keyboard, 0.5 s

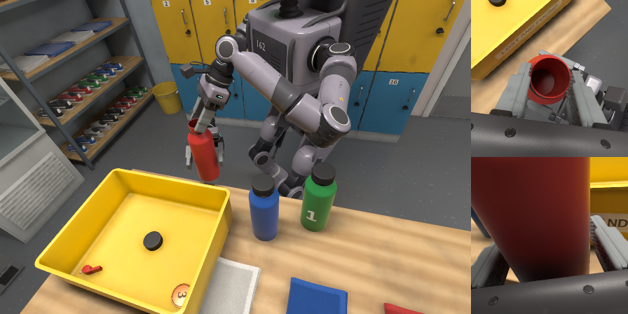R -153 539 524, 5 17 -98, -100 0 -5, 89. L -147 402 546, -53 82 -20, -34 0 94, 43. Camera 645, -8 71 70, 99 11 0

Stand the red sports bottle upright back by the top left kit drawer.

R> a1 r5 w31 z5 L> d4 r1 s2 q1 x7
